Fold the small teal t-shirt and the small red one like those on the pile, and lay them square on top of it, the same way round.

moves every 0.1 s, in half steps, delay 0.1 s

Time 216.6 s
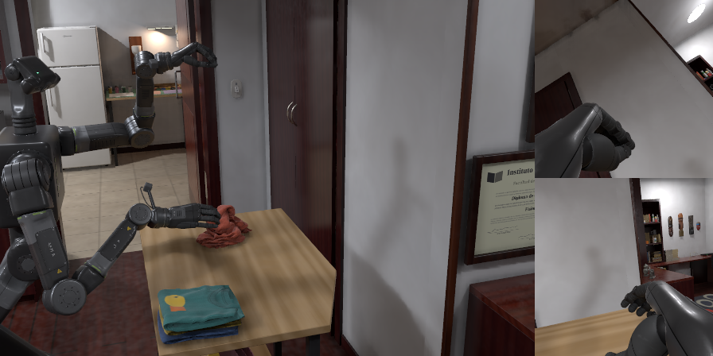C517 R448661662551553568585458468067t515505624i521588626m504588625r488589622l473589609e359684583 L456546716587549510453587485000t513454623i522450625m503449626r488449622l473447609e382607749

R497496506519512492500 L502494468500490500500m501501500
R497498506519514490500e461514540 L502494468500490500500t502499499
R497498506521514491500e468510530 L502494468500490500500i500502499e506472483
R497496506521514492500e475506527 L502494466500490500500t501498499m500501499e501462492
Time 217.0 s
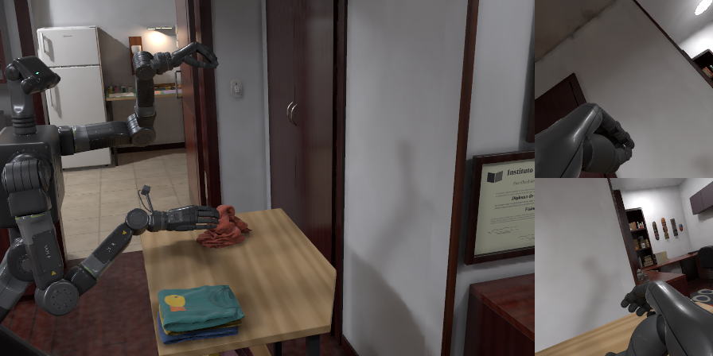C517 R449660664561539569579459454067t515505624i521588626m504588625r488589622l473589609e351687591 L457545709586549516454587481000t513457623i522449626m504449626r488449622l473447609e384603744

R499498506519514492500e479506528 L502494470500490500500t501497499
R499496508519512490500e480506528 L502494468500490500500m500501499
R499498508519512492500e483504526 L504494468500490500500
R497496506519512492500e487502525 L504494470500490500500
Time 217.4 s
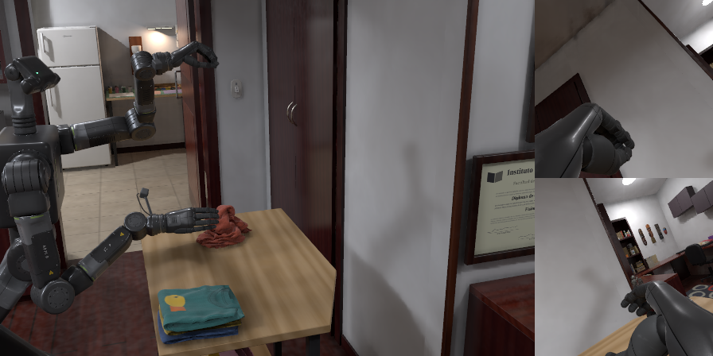C517 R449659665569526568572462442067t515505624i521588626m504588625r488589622l473589609e347688596 L458544703584549522455587478000t513456623i522449625m504449626r488449622l473447609e386598739

R498498504 L500496480
R498498502504504498500 Li500501500
hold
hold
